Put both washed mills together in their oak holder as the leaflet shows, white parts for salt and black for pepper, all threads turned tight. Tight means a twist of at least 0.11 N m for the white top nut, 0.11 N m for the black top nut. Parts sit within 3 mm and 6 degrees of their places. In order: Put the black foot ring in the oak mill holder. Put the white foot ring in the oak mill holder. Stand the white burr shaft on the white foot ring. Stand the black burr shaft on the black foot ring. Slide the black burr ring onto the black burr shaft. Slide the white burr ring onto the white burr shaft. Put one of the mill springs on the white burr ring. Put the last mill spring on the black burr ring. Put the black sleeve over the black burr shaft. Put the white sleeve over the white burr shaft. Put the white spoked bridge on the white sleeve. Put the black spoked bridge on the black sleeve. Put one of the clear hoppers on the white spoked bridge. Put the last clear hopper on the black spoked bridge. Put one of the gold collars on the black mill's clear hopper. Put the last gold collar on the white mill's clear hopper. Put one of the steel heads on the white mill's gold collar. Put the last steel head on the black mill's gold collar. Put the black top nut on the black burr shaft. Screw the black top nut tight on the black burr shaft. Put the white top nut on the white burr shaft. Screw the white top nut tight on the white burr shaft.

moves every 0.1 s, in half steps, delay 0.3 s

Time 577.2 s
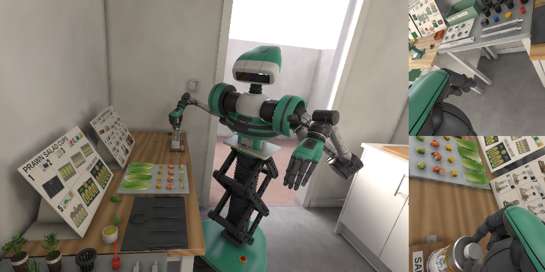C519 R462608600500600500450500413017t512525624i519568626m506544572r490541563l479540558e548590628 L581581408500600501568499573096t515512623i521394624m504394625r487393622l472396602e656585455

Rt504509499i498492498
Rt507509499i494491498
Rt507505500i495494499
Rt507504500
Rt508504499i496496498
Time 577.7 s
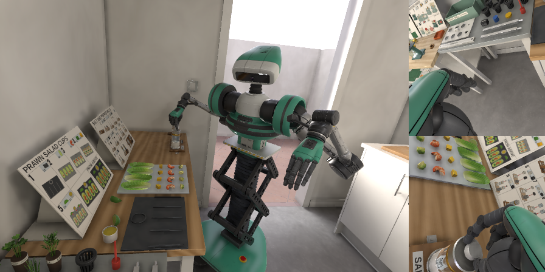C519 R462608600500600500450500413001t501535624i529558625m506544572r490541563l479540558e548590628 L581581408500600501568499573096t515512623i521394624m504394625r487393622l472396602e656585455

Rt509504499i496496498
Rt509504499i494496498
Rt510505498i494495498
Rt510506498i494495498
Rt510508498i495494498
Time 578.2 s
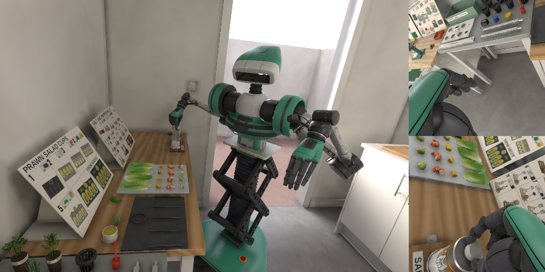C519 R462608600500600500450500413006t505532624i524561626m506544572r490541563l479540558e548590628 L581581408500600501568499573096t515512623i521394624m504394625r487393622l472396602e656585455

Ri496493498
Rt503500500i497501500
Rt501497499i499504499
Rt500496499i500505499
Rt497497500i503504500
